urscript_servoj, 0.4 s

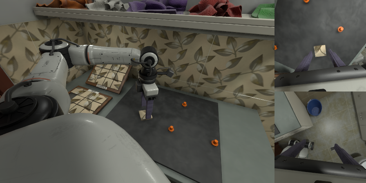R joints 135 61 -118 102 -67 98 -142, 419 -336 219, 0 0 -100, 0 -100 0, 128. L joints 89 80 -91 115 -91 88 13, 380 386 50, 0 0 -100, -38 -93 0, 70. Torso joints 315. Base. Head 56 38. Camera 118 72 477, 44 65 -62, 83 -56 0
servoj([2.3607, 1.0615, -2.0655, 1.7885, -1.1725, 1.7027, -2.4797]) # right
rq_move(0) # right
servoj([1.5618, 1.4006, -1.5959, 2.0150, -1.5871, 1.5366, 0.2299]) # left
rq_move(115) # left
set_torso([0.315])
set_base([0.000, 0.000, 0.0000])
set_head([0.9781, 0.6626])

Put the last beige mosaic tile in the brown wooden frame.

servoj([1.5234, 1.3986, -1.6151, 2.0095, -1.6175, 1.4891, 0.2162]) # left
